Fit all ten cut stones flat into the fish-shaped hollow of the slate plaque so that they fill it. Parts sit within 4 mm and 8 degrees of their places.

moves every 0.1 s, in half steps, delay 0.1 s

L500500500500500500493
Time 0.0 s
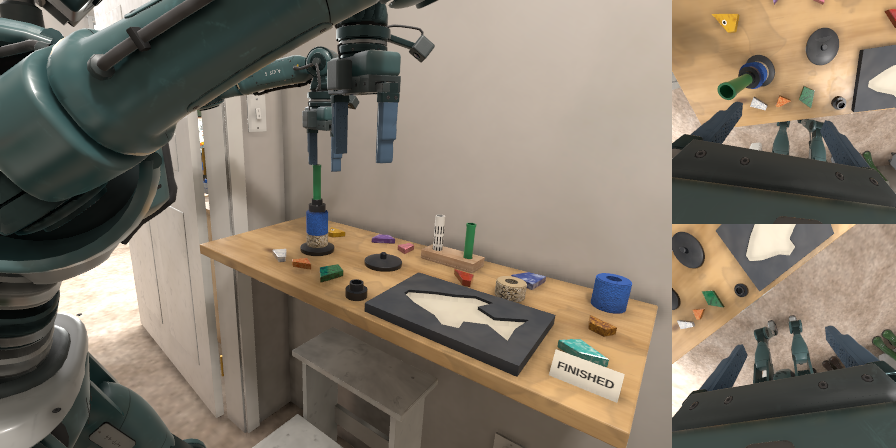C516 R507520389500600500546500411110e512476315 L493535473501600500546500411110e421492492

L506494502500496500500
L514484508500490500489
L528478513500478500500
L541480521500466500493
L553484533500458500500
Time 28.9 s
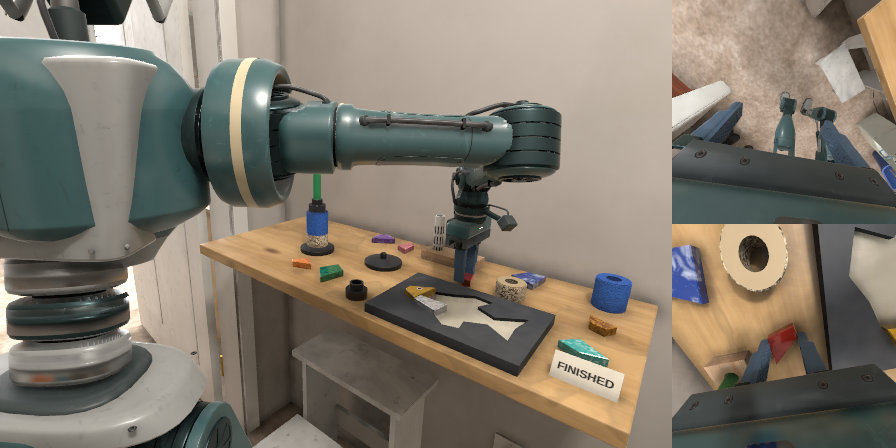C516 R567590445500600501431500427038e556513373 L373552459500600501600500496110e303499432

hold
R500486500
R500472500
R499466494500506500500
R500466487500516500500
R501466476500532500500
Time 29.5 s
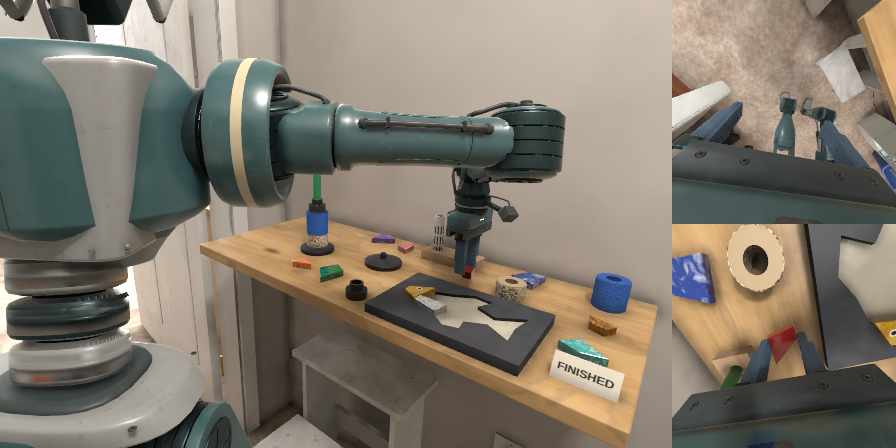C516 R567583444500600501427500431038e556513370 L373552459500600500600500496110e303499432

R501468466499546502500e492516461
R501472456499556502500
R500474447500562500500
R500480440500564500500
R500488440500562500500
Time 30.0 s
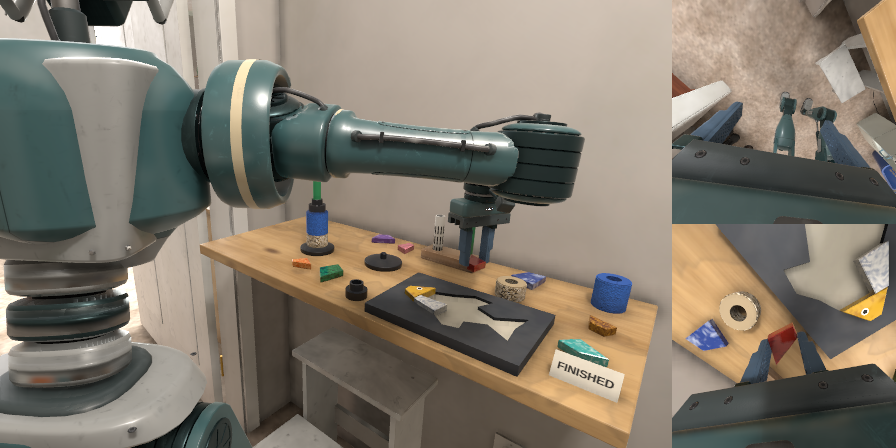C516 R568576431500600501403500476038e553518357 L373552459500600501600500496110e303499432

R502494441500564500500e480524447
R501498443500564500500e479522451
R501502443500564500500e476522452
R502506441499562502500e475518453
R502510441499562502500e474516455
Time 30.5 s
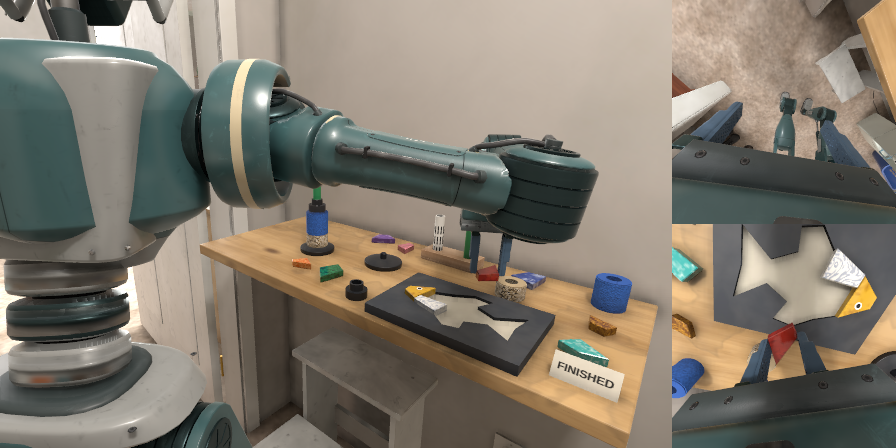C516 R569576416500600501406499534038e547524343 L373552459500600501600500496110e303499432

R501514443498562499500e471516453
R499518442498558499500e468516453
R501518443500552500500e469514459
R502518451499538502500e472510464
R501518463500522500500e478508473
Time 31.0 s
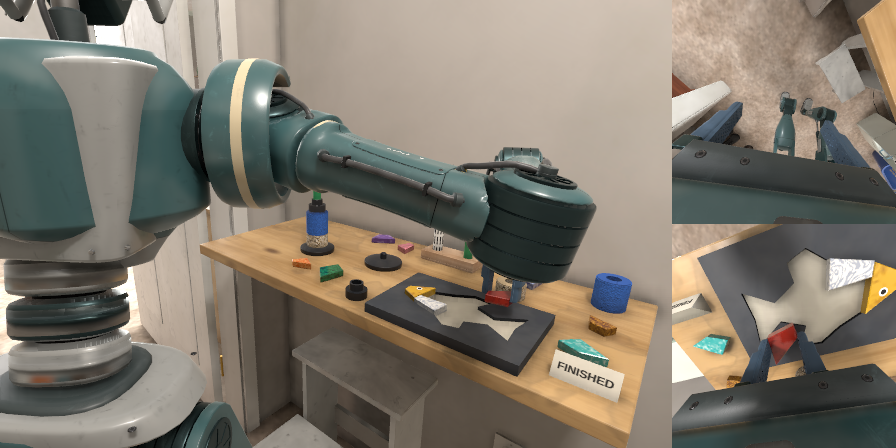C516 R569580401500600501433499575038e540527331 L373552459500600501600500496110e303499432

R499516474500510500500
R499512484500504500500
R500508490
R501504496
R500502497
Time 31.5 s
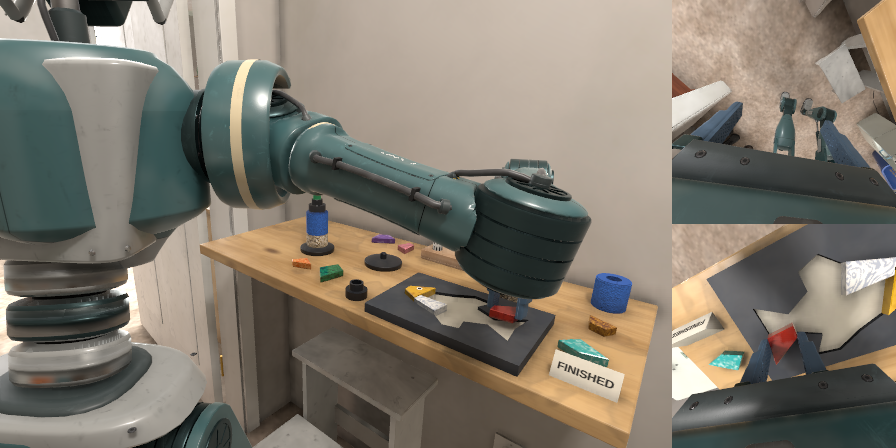C516 R569583397500600501437499578038e537528328 L373552459500600501600500496110e303499432

hold
R500500500
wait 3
R502502501
R500504503
R500506503
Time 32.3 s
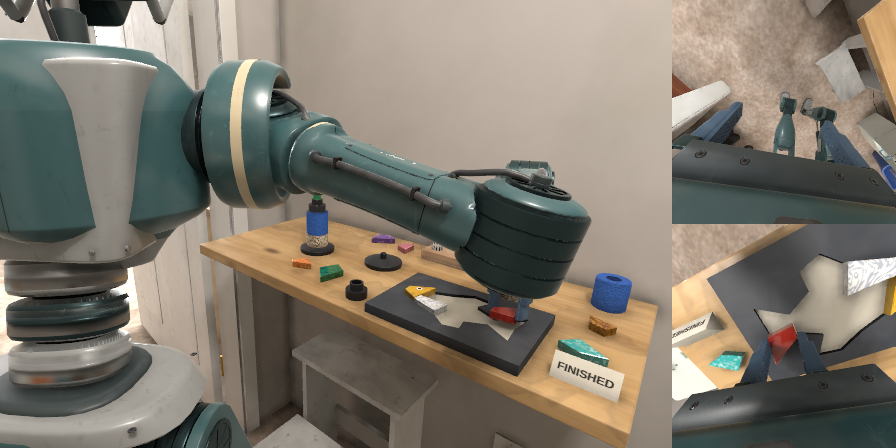C516 R570584397500600501437499578038e537528328 L373552459500600501600500496110e303499432

R502508501
R502510501
R500510500
R502508501
R504506501
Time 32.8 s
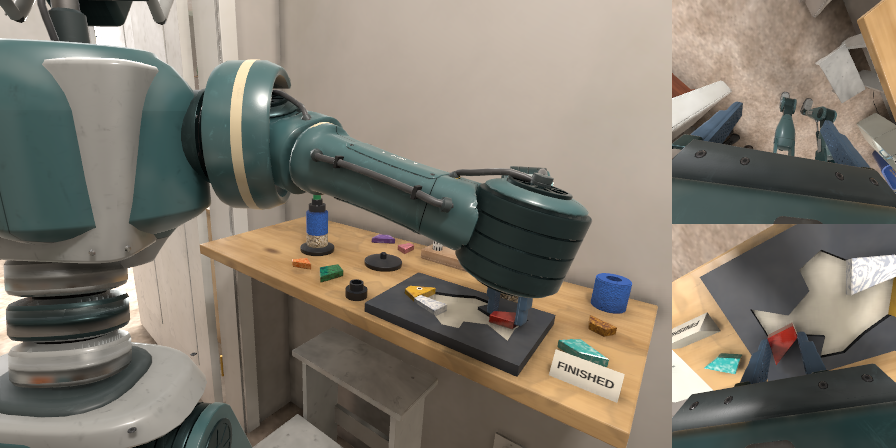C516 R570586397500600501437499578038e537528329 L373552459500600501600500496110e303499432

R506502502
R507502500
hold
R502500501
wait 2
R502500501500500500510
